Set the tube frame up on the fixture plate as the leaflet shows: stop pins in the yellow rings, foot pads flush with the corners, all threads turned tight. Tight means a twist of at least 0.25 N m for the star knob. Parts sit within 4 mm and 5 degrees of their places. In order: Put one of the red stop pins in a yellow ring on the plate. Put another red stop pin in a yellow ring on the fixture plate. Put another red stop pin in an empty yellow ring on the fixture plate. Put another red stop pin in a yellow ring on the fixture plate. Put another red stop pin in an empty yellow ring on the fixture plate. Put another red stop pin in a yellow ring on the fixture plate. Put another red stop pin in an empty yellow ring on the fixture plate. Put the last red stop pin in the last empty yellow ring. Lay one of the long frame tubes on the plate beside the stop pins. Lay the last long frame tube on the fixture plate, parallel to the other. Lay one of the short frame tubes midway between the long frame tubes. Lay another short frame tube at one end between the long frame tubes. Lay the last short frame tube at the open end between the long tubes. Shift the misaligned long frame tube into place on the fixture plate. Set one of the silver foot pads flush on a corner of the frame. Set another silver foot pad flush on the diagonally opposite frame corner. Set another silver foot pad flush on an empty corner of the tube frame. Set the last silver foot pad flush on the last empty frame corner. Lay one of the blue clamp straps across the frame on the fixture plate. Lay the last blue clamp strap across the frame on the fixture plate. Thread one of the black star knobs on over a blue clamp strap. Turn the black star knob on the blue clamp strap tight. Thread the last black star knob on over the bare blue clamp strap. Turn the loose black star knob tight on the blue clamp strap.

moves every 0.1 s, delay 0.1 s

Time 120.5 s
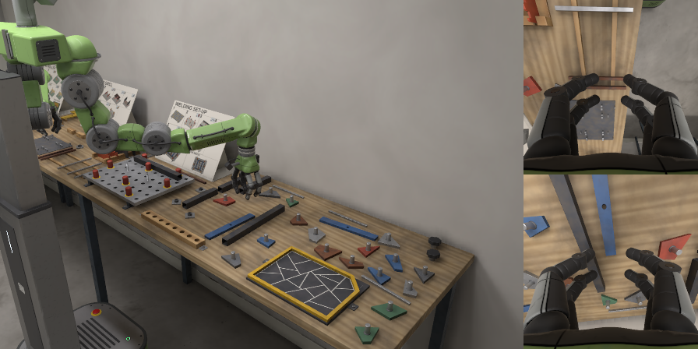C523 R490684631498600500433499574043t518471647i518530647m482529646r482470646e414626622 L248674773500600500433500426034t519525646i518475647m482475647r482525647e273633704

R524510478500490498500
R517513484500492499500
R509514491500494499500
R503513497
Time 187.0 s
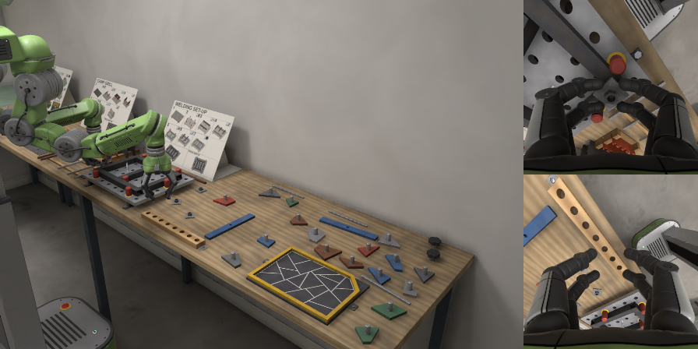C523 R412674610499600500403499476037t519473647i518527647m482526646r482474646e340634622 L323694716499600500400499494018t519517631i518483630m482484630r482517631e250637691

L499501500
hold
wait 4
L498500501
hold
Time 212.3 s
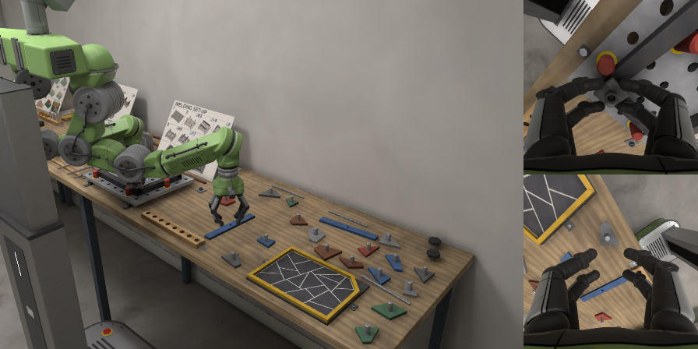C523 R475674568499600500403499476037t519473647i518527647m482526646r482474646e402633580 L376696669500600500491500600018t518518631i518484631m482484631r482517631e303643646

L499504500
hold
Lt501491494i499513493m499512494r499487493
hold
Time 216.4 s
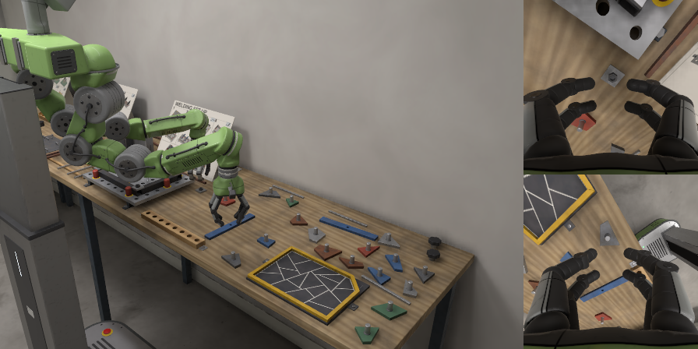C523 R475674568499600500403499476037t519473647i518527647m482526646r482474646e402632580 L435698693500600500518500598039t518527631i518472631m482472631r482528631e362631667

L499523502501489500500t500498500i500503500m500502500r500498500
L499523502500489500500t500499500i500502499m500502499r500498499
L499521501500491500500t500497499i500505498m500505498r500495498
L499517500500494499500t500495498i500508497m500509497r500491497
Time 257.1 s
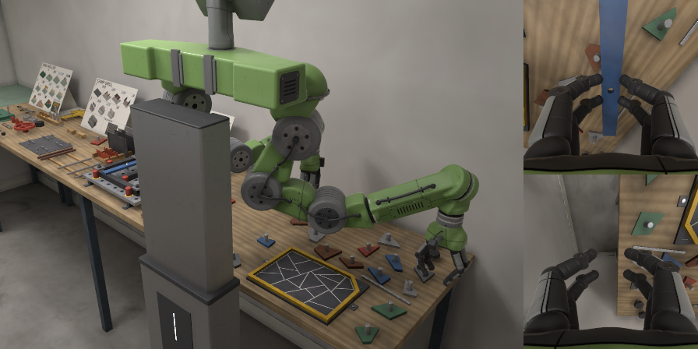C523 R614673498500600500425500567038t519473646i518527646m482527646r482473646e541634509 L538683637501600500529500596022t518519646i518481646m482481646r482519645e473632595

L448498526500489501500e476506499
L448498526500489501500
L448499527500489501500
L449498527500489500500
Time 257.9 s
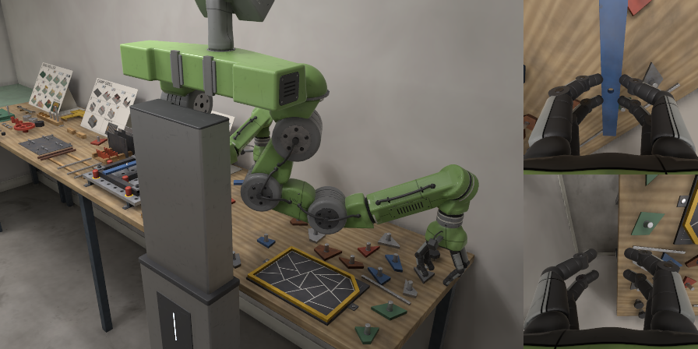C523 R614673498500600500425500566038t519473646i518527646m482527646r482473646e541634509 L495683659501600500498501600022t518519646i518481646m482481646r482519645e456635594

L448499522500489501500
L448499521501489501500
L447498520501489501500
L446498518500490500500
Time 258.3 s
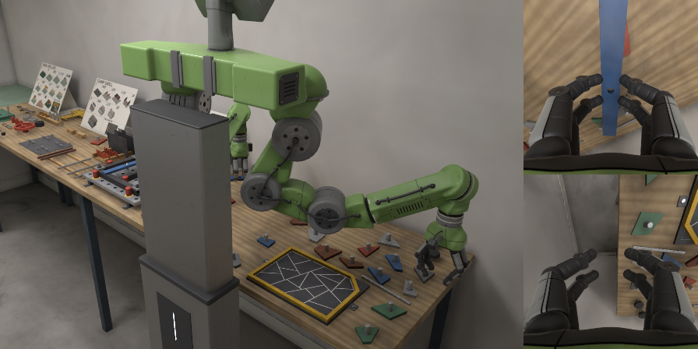C523 R614673498500600500425500566038t519473646i518527646m482527646r482473646e541634509 L473683669500600500482501598022t518519646i518481646m482481646r482519645e451635597

L445498517500490500500
L446498516501489501500
L447498515501489501500
L447498515500490501500
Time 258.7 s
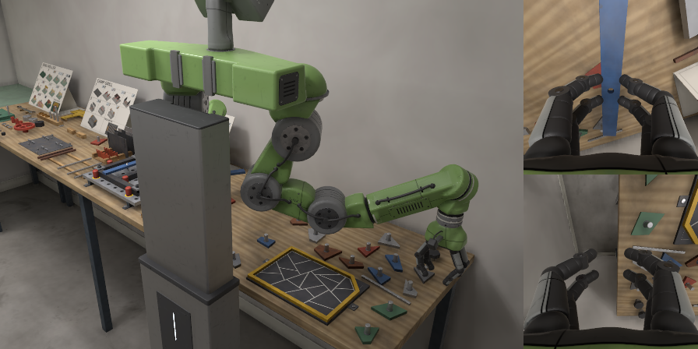C523 R614673498500600500425500566038t519473646i518527646m482527646r482473646e541634509 L450683676501600499467501594022t518519646i518481646m482481646r482519645e446635602

L446497516500490501500
L446497516501489501500
L445498515501489501500
L446498515501489501500
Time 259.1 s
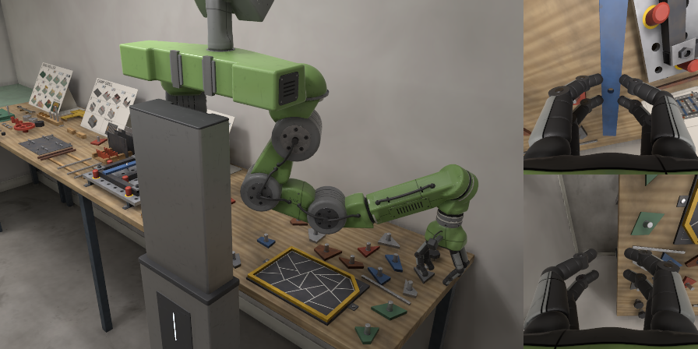C523 R614673498500600500425500566038t519473646i518527646m482527646r482473646e541634509 L426683683501600499452501588022t518519646i518481646m482481646r482519645e439634610

L446497515501489501500
L446497516501490501500
L447497516501490501500
L449497515501490501500
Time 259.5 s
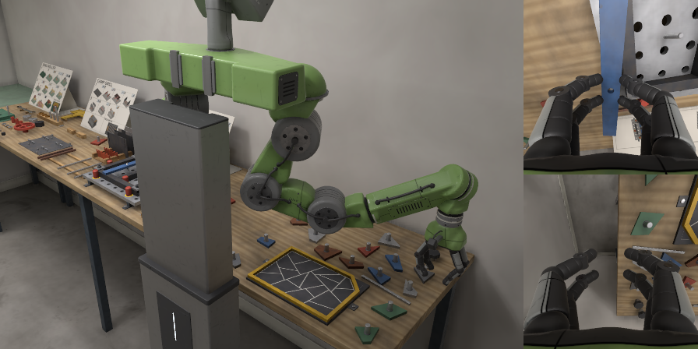C523 R613673498500600500425500566038t519473646i518527646m482527646r482473646e541634509 L403683690501600499439501580022t518519646i518481646m482481646r482519645e428630620

L454498513501490501500
L459499512501491501500
L466501510501493501500
L472502508501495501500
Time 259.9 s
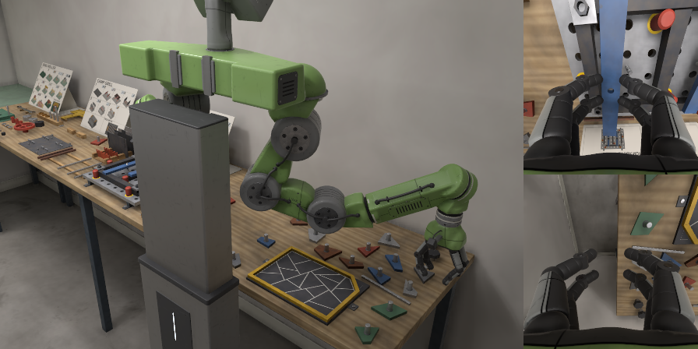C523 R613673498500600500425500566038t519473646i518527646m482527646r482473646e541634509 L384684696501600499429501570022t518519646i518481646m482481646r482519645e418626628

L482504505501496501500
L491506503
L497505500500499501500
L500501499
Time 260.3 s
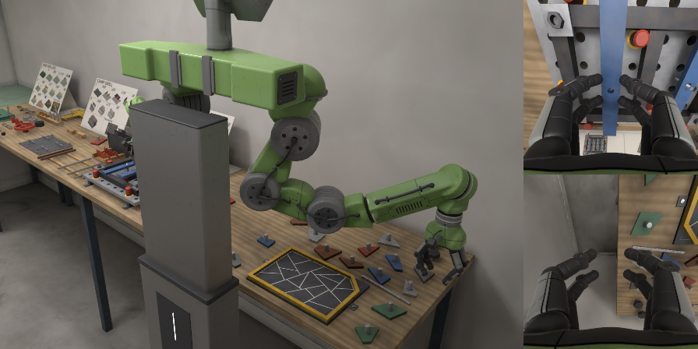C523 R613673498500600500425500566038t519473646i518527646m482527646r482473646e541634509 L376687698500600499426501567022t518519646i518481646m482481646r482519645e415625631

hold
L501498499501500500500
hold
hold
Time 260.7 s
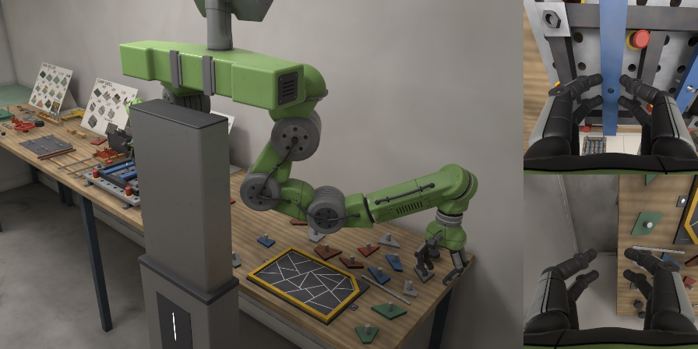C523 R613673498500600499425500566038t519473646i518527646m482527646r482473646e541634509 L377688698500600500425500567022t518519646i518481646m482481646r482519645e415625631

hold
hold
L501497498
L502496497
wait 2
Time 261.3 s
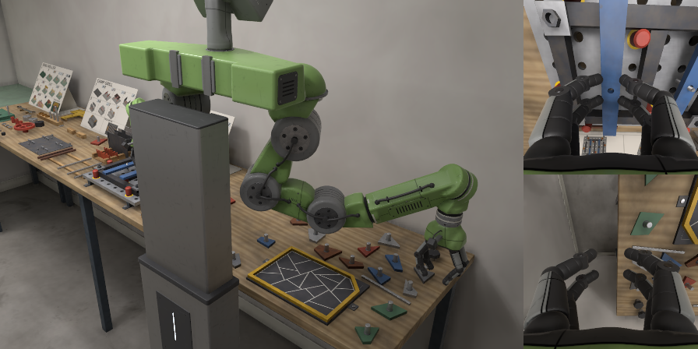C523 R613673498500600499425500566038t519473646i518527646m482527646r482473646e541634509 L377688698500600500425500567022t518519646i518481646m482481646r482519645e415625630

hold
L504497498
L507497497
L506497497
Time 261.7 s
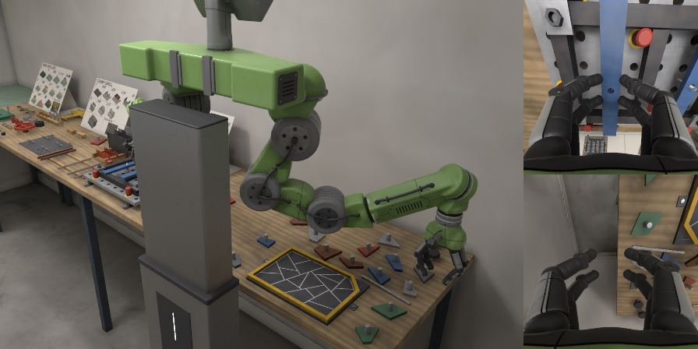C523 R613673498500600499425500566038t519473646i518527646m482527646r482473646e541634509 L378688698500600500425500567022t518519646i518481646m482481646r482519645e416626630

L504497498
L502497499500500500500
hold
hold
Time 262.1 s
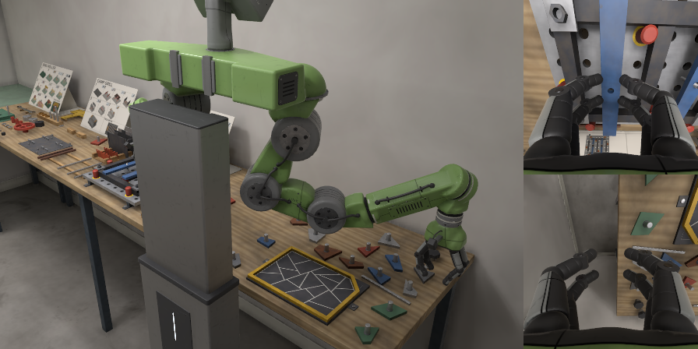C523 R613673498500600499425500566038t519473646i518527646m482527646r482473646e541634509 L379688697500600500425500567022t518519646i518481646m482481646r482519645e416626630

hold
L499498498
hold
L500500499500500500500m500529487r500472487
L500502499
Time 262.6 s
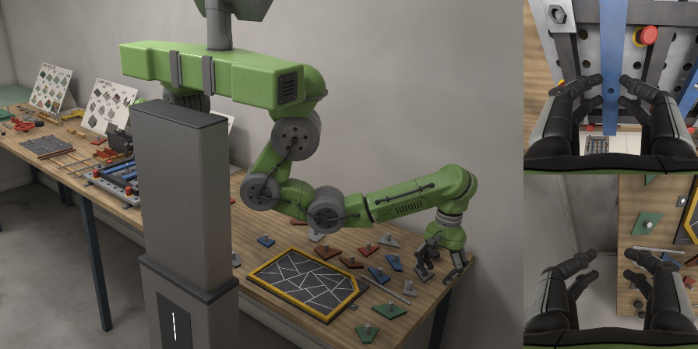C523 R613673498500600499425500566038t519473646i518527646m482527646r482473646e541634509 L379688697500600500425500567022t518519646i518481646m482481646r482519645e416626630

L500505498
L500505498
hold
hold
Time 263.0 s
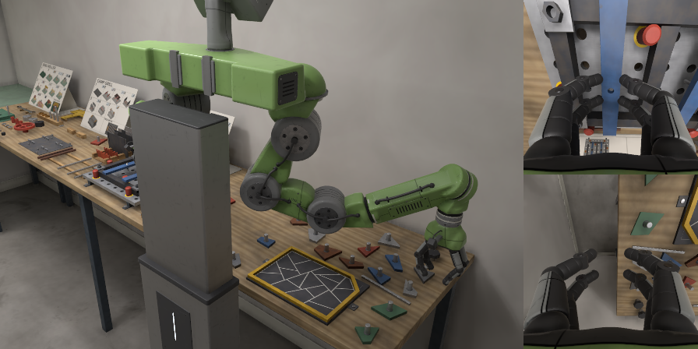C523 R613673498500600499425500566038t519473646i518527646m482527646r482473646e541634509 L379691697500600499425500567022t518519646i518481646m482481646r482519645e416627630

hold
hold
L500501499
L500504499
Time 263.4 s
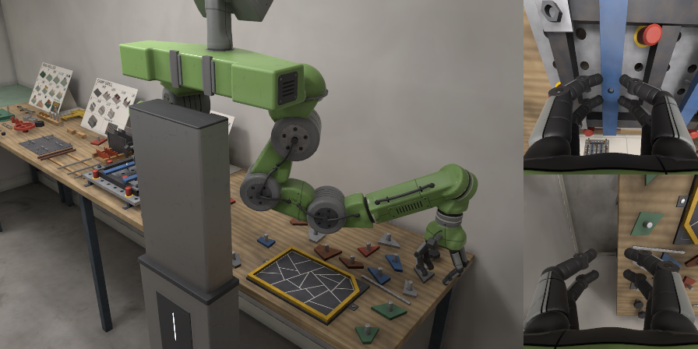C523 R613673498500600499425500566038t519473646i518527646m482527646r482473646e541634509 L379692698500600499425500567022t518519646i518481646m482481646r482519645e416627630

L500505498
L500504498t500484493i500523490m500522491r500478491
Lt500495498i500508498m500508498r500492498
Lt500501500i500499500m500499500r500501500
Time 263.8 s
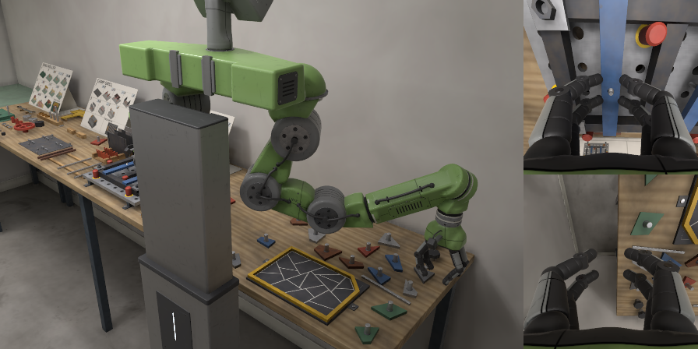C523 R613673498500600499425500566038t519473646i518527646m482527646r482473646e541634509 L379694698500600500425500567023t518520646i518481646m482481646r482520646e416628630

L501498498t500501500m500499500r500501500
Lt500501500i500498500m500498500r500501500
Lt500501500i500498500m500498500r500501500
L500499498t500505500i500495500m500494500r500504500
Lt500505500i500495500r500505500
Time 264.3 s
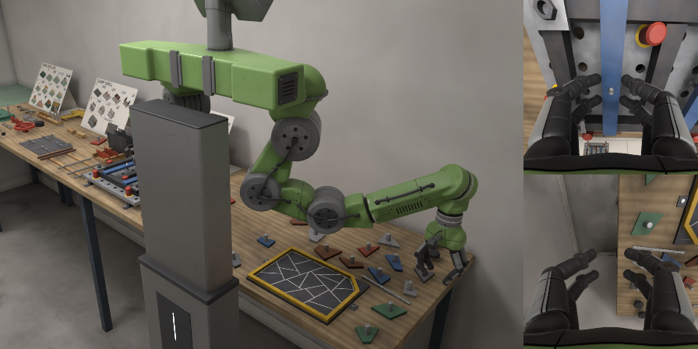C523 R613673498500600499425500566038t519473646i518527646m482527646r482473646e541634509 L379694698500600500425500567028t518522646i518478646m482478646r482522646e416628630

hold
Li500497500
hold
hold
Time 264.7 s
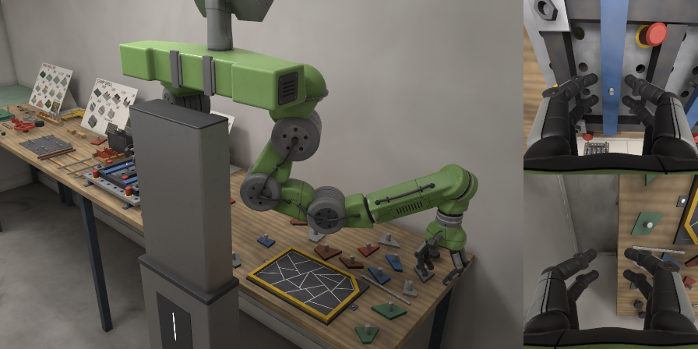C523 R613673498500600500425500566038t519473646i518527646m482527646r482473646e541634509 L379694697500600499425500567038t518527646i518473646m482473646r482527646e416628630

R502501506500494500500 L500492499
R506503515500486500500t500497500i500503500m500503500r500497500 L500483498
R511506527500476500500 L503469496
R515509537501467500500i500502500 L509461491e506492493
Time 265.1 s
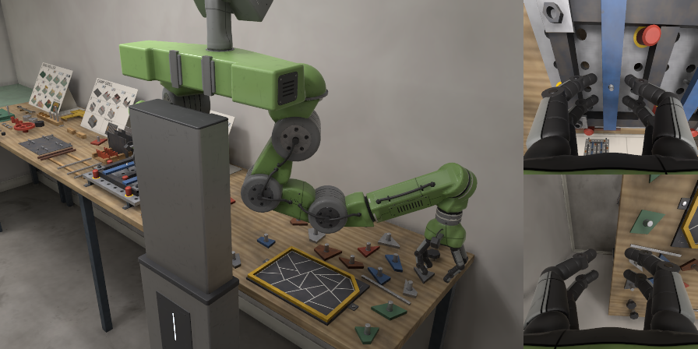C523 R616674505500600499414500550042t519471646i518529646m482529646r482471646e543634510 L379687697500600500425500567039t518527646i518472646m482473646r482527646e417626629

R517511544501461500500e506501505 L521462481e513498484
R519511548501458500500 L532471472
R519511549501457500500 L538482466
R519511549501457500500 L541491464
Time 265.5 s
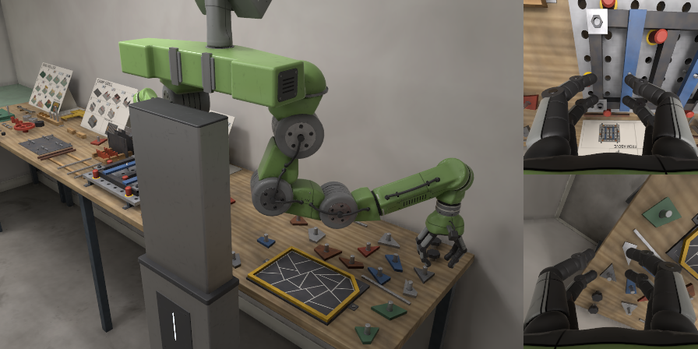C523 R623679526499600499400499492043t519470646i518530646m482530646r482470646e549633516 L391674687499600500425499567039t518527646i518472646m482473646r482527646e425627619

R519510549501457499500 L541496464
R518510549501457499500 L539499465
R517510548501458499500 L531500471
R517510547501460499500 L522500479
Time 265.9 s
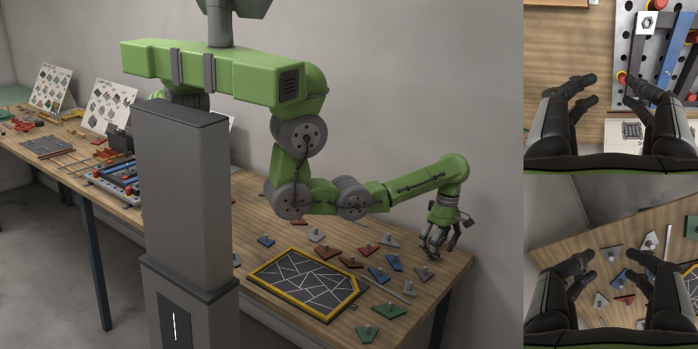C523 R631684547499600499424499434043t519470646i518530646m482530646r482470646e559631524 L407673673499600501425499567039t518527646i518472646m482473646r482527646e435630603

R515509543501463499500 L511500489e505502490
R513509538501467499500 Le501502498
R511508531501473499500
R509508524501478500500
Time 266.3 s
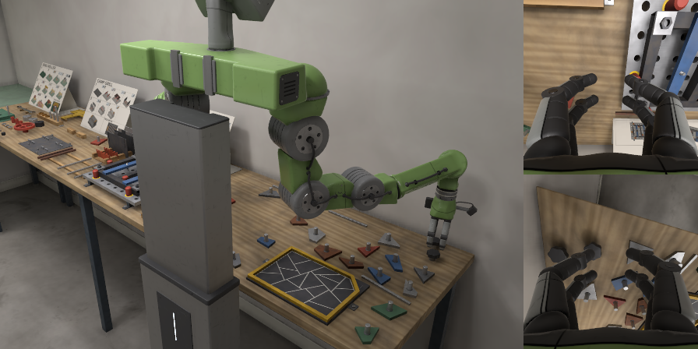C523 R637688564499600499464499407043t519470646i518530646m482530646r482470646e567629533 L410673671499600500425500567039t518527646i518472646m482473646r482527646e437630601

R505509514501485500500
R502510507501491499500 L500500498
R501508501
hold
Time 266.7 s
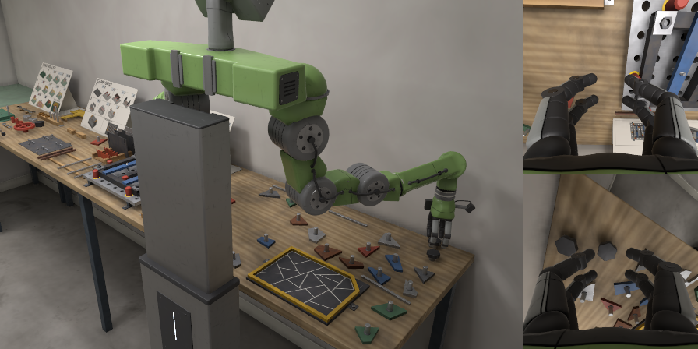C523 R639693568500600499480499402043t519470646i518530646m482530646r482470646e569629535 L410674671500600500425500567039t518527646i518472646m482473646r482527646e436630601

R500500499
hold
hold
hold
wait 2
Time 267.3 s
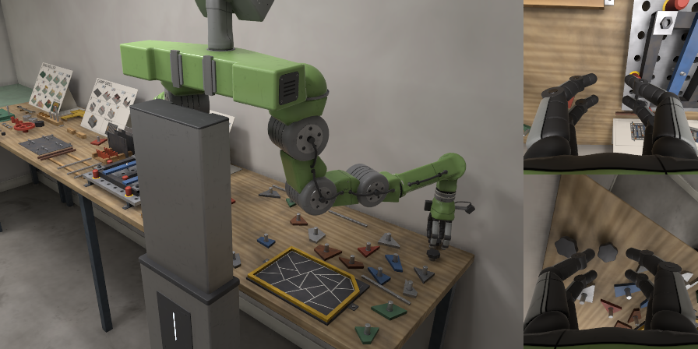C523 R639693568500600500479500402043t519470646i518530646m482530646r482470646e569629535 L410674671500600500425500567039t518527646i518472646m482473646r482527646e436630601

hold
L499500500
hold
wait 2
R500509501500493500500i500499500r500501500
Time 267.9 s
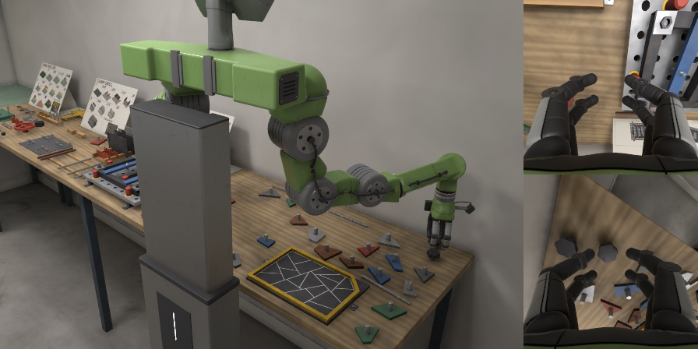C523 R639693568500600500479500402043t519470646i518530646m482530646r482470646e569629535 L410674671500600499425500567039t518527646i518472646m482473646r482527646e436630601

R500518503501486500500t500506499i500490498m500490498r500510498
R500522503501484500500t500501500i500498500m500498500r500502500
R500521501500487500500t500504500i500493499m500493499r500507499
R499517500500493500500t500512497i500483495m500483495r500517495
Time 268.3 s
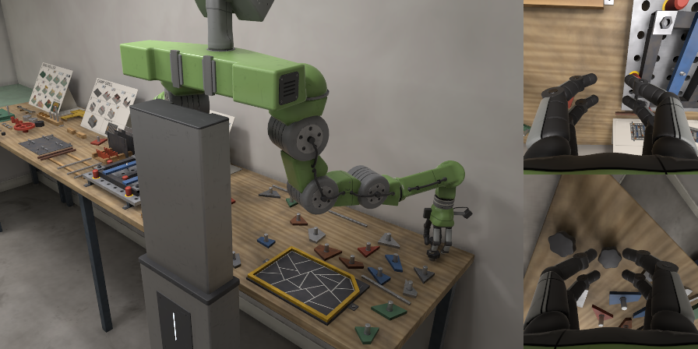C523 R639702569499600500500500400036t519473646i518525646m482525646r482475646e570631536 L410674671500600500425500567039t518527646i518472646m482473646r482527646e436630601

R499512500t500500501i500502501m500502501r500498501e501501501
R499508499m500506502
R499505498i500512503m500511503r500489503
Ri500506501m500505501r500495501
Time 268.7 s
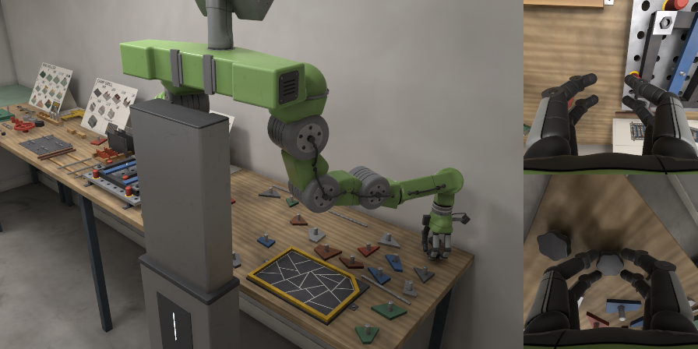C523 R639706569499600500501500400036t519474647i518525646m482526646r482474646e571632536 L410674671500600500425500567039t518527646i518472646m482473646r482527646e436630601

Ri500502500
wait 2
R500499499r500501500
Rt500503500i500497500m500497500r500503500
R501500500t500509500i500492500m500492500r500508500
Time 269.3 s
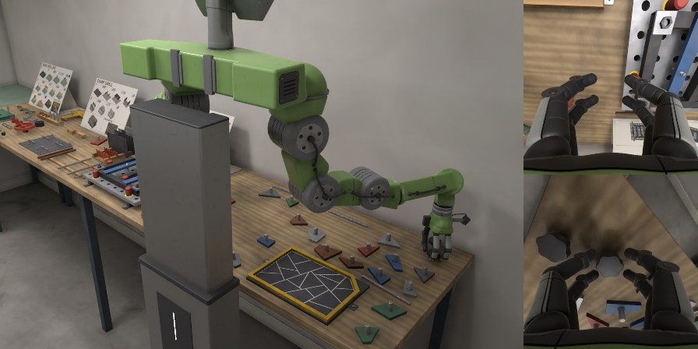C523 R639706569499600500501500400037t519474647i518527647m482527647r482473647e571632536 L410674671500600500425500567039t518527646i518472646m482473646r482527646e436630601

Rt500512500i500488500m500488500r500512500
R500499499t500508500i500488500m500488500r500512500
Rt500507498i500490497m500490497r500511497
R499499499t500514493i500481491m500479490r500520490
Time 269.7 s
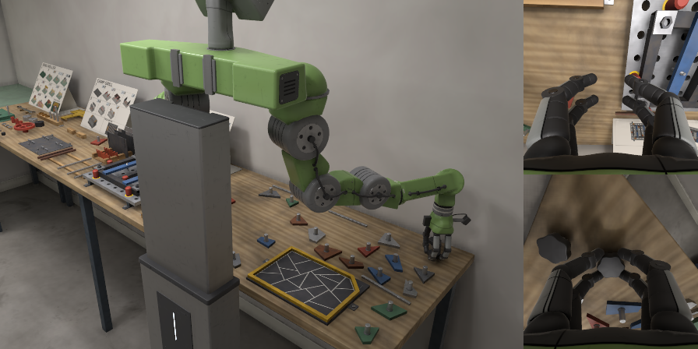C523 R640706569499600500501500400017t519484647i518517647m482518647r482482647e571631536 L410674671500600499425500567039t518527646i518472646m482473646r482527646e436630601

R499497499t500521489i500473485m500471484r500530484
R499488499t499518491i500475487m500473486r500527486
R500477500500499500500t499515493i500479490m500477489r500523489
R499463500500496500500i500479490m500477489r500524489
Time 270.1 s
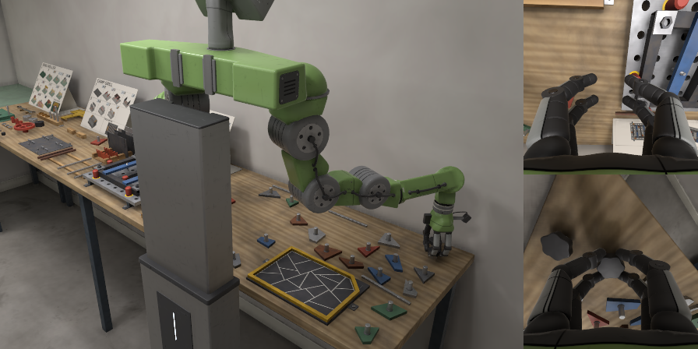C523 R640701570500600500502500400013t519486645i518515645m482516645r482484646e571630536 L410674671500600499425500567039t518527646i518472646m482473646r482527646e436630601

R496452501500492500500
R487449507500488500500t499517492i500477489m500475488r500526487
R477455515500485500500t499519490i500473486m500471485r500529484
R467466522499483501500t499521489i500470484m500468483r500532482
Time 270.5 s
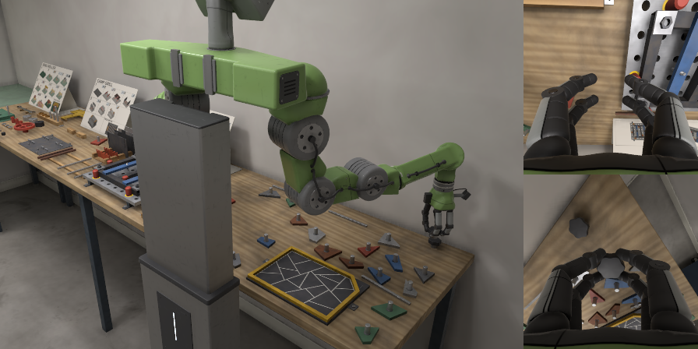C523 R635681573501600501518501402012t519486645i518515645m482516645r482484645e566623536 L410674671500600500425500567039t518527646i518472646m482473646r482527646e436630601

R459477527499483501500t499523488i500468482m500467481r500534481
R456488530500483501500t499522488
R454495531500483501500r500533481
R453499530500482501500
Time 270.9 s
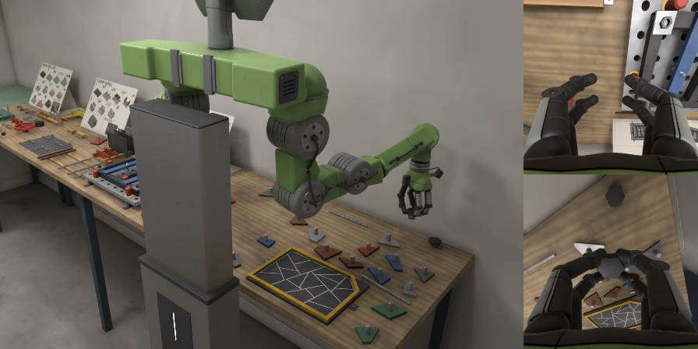C523 R617675586500600500542500409012t519487645i518515645m482516645r482485645e556622539 L410674671500600499425500567039t518527646i518472646m482473646r482527646e436630601

R453500529500483501500
R453500528500483501500
R453500528500483501500e480505506
R453499526500483500500t499519490i500472485m500470484r500530484
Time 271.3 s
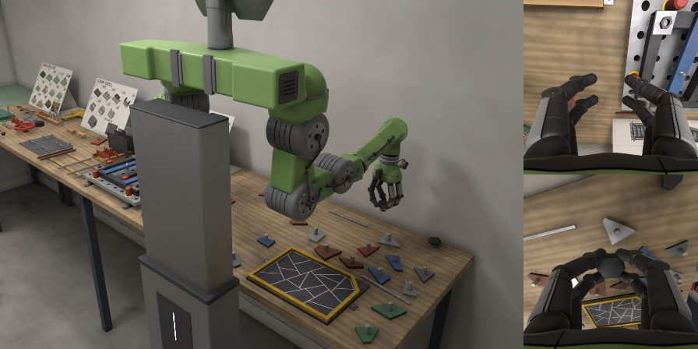C523 R596675598500600500564500423012t519487645i518515645m482516645r482485645e546623541 L410674671500600500425500567039t518527646i518472646m482473646r482527646e436630601

R452499525500483501500t499515493i500477489m500475488r500525488
R451499524501483501500t499518491i500473486m500471485r500528485
R451500523501483501500t499517492i500475487m500473486r500527486
R451500523500483501500t499518491i500473486m500471485r500529485
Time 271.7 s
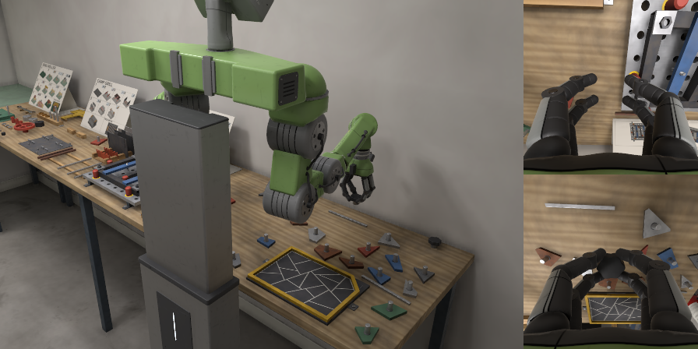C523 R575675609500600500581500442012t519487645i518515645m482516645r482485645e538624543 L410674671500600499425500567039t518527646i518472646m482473646r482527646e436630601

R451499523500483501500t499521489i500470483m500468482r500532482
R451499522501484501500t499518491i500473486m500471485r500529485
R450500522501483501500t499521489i500470483m500468482r500532482
R451499522501483500500t499522489i500468482m500466481r500533481
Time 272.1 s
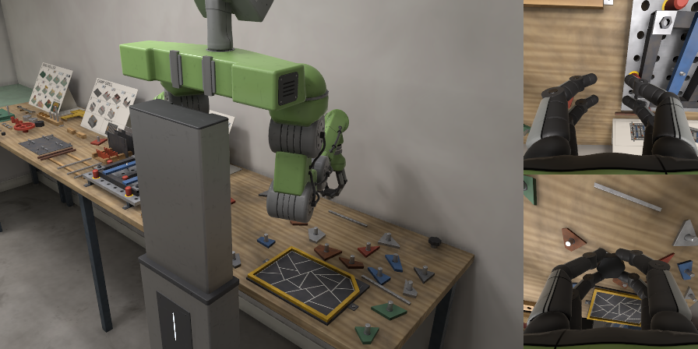C523 R554675620500600500593500464012t519487645i518515645m482516645r482485645e532624547 L410674671500600499425500567039t518527646i518472646m482473646r482527646e436630601

R452499522500483500500
R451499522500483501500
R451499522501484501500
R451499522501484501500
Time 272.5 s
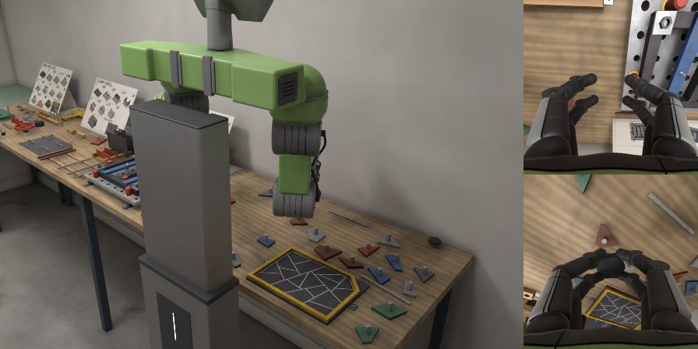C523 R532675630500600499599500489012t519487645i518515645m482516645r482485645e525623554 L410674671500600499425500567039t518527646i518472646m482473646r482527646e436630601

R451499522501483501500
R451499522501483500500
R451499522501483500500
R451498522501483501500
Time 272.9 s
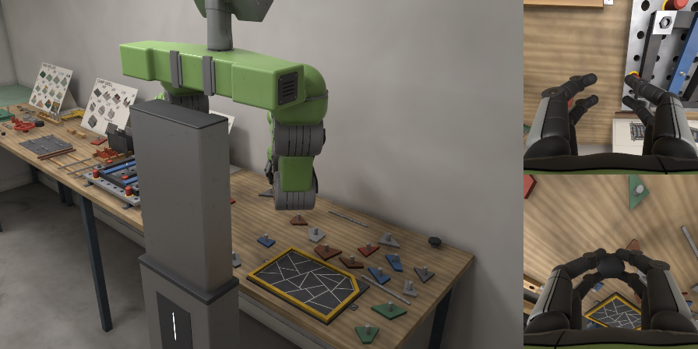C523 R511675640501600499599499514012t519487645i518515645m482516645r482485645e517620563 L410674671500600499425500567039t518527646i518472646m482473646r482527646e437630601

R451498522501483501500
R452499522501484501500
R454499521501485501500
R463498517501487501500
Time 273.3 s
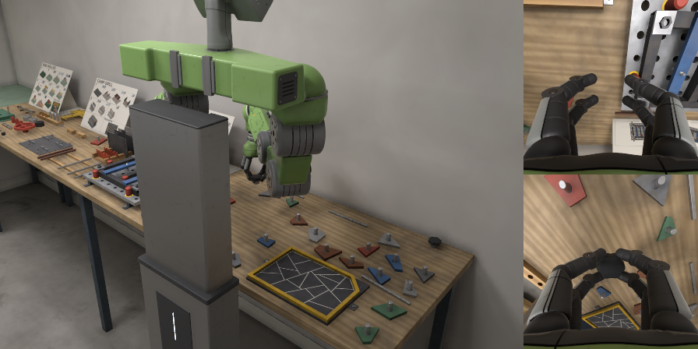C523 R490675650500600499593500538012t519487645i518515645m482516645r482485645e507614575 L410674671500600500425500567039t518527646i518472646m482473646r482527646e437630601

R474498511501490501500
R488499505
R497499500
R501499498501500500500t498516493i501476488m501474487r501526487
